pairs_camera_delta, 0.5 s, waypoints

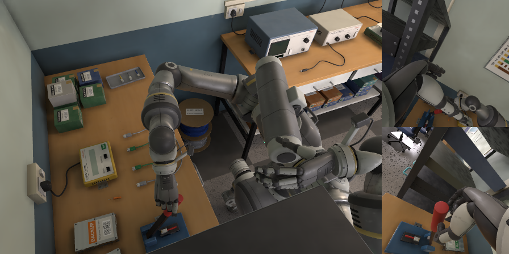R -52 226 769, 0 69 72, 13 72 -69, 25, tips 13 13 91, 13 65 91, 5 36 62, -9 34 55, -18 33 50. L 161 57 535, -79 -25 56, 58 -59 56, 81, tips 13 10 103, 18 -89 104, 3 -89 105, -11 -90 102, -24 -88 86. Camera 1004, 1 -61 -79

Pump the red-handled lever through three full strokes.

R: position x=-2 y=+3 z=+3 rotation rx=-0.1 ry=+0.0 rz=+0.1 grip=+1 thumb thumb_x=+0 thumb_y=+0 thumb_z=+0 index index_x=+0 index_y=-1 index_z=+0 middle middle_x=+0 middle_y=+0 middle_z=+0 ring ring_x=+0 ring_y=+0 ring_z=+0 little little_x=+0 little_y=+0 little_z=+0 | L: position x=-1 y=+1 z=+0 rotation rx=+0.0 ry=+0.1 rz=+0.0
